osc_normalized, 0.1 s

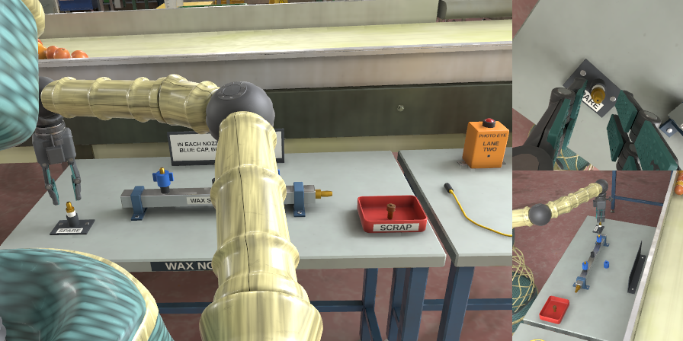R 669 375 96, -2 1 -100, 58 -81 -2, 36. Camera -160 -287 623, 86 21 -46, 21 -98 -5

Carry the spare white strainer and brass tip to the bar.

[0.000, 0.000, -0.051, 0.000, 0.000, 0.000, 0.36]
